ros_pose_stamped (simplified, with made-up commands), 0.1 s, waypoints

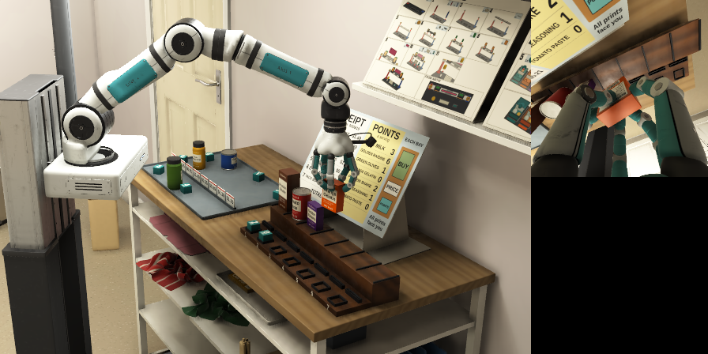R 725 -7 233, 0 -7 -100, -70 -72 5, 24, tips 0 -22 146, 34 -11 146, 11 16 145, -11 16 145, -34 -11 146. Base. Camera 746 -1948 1003, -10 93 -36, 99 10 0
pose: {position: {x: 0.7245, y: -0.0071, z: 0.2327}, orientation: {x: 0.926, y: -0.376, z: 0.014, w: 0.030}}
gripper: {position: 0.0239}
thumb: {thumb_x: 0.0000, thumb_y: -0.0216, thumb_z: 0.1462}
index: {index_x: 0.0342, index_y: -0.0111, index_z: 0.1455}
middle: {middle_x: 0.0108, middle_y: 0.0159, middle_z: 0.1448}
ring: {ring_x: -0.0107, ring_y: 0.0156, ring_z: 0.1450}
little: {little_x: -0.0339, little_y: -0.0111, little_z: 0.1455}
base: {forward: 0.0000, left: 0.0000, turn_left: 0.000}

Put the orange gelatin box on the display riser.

pose: {position: {x: 0.7593, y: -0.0533, z: 0.1654}, orientation: {x: 0.880, y: -0.472, z: 0.026, w: 0.039}}
gripper: {position: 0.0089}
thumb: {thumb_x: 0.0000, thumb_y: -0.0007, thumb_z: 0.1332}
index: {index_x: 0.0072, index_y: -0.0049, index_z: 0.1336}
middle: {middle_x: 0.0088, middle_y: -0.0021, middle_z: 0.1358}
ring: {ring_x: -0.0077, ring_y: -0.0034, ring_z: 0.1350}
little: {little_x: -0.0069, little_y: -0.0050, little_z: 0.1335}
